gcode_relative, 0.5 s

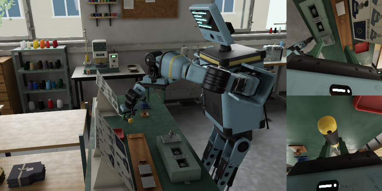R 586 -218 911, 19 -39 -90, 92 39 3, 28. L 470 194 1184, -1 0 -100, 86 -51 -1, 68. Base. Camera 711 1286 1619, -15 -93 -34, -99 17 -2

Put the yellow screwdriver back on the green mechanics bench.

T1 G91 G1 X10.3 Y-14.8 Z-39.7 A-2.5 B0.3 C1.2 S18.5
